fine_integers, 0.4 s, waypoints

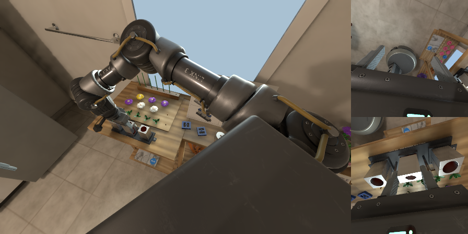R 543 -4 111, 10 -14 -99, 81 58 0, 50. L 481 440 202, 0 0 -100, 68 -74 0, 110. Base. Head -34 54. Camera 112 -40 649, 49 -33 -81, -56 -83 0
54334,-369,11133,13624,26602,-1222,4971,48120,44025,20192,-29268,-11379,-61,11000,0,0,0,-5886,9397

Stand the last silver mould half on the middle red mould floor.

54295,-427,10417,13622,26597,-1202,3572,48062,44024,20219,-29269,-11381,-66,11000,-3,0,14,-5882,9397
